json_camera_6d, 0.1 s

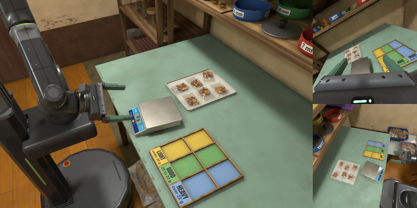R -107 -6 779, 89 -1 45, 23 86 -46, 109. Base. Camera 781, -5 -73 -68
{"arm": {"position": [-0.107, -0.006, 0.779], "rotation": [0.380, -0.512, -0.770, 0.234, 0.859, -0.455], "gripper": 0.109}, "base": [0.000, 0.000, 0.000]}

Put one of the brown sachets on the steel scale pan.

{"arm": {"position": [-0.092, -0.018, 0.792], "rotation": [0.479, -0.547, -0.686, 0.308, 0.837, -0.452], "gripper": 0.072}, "base": [0.000, 0.000, 0.000]}
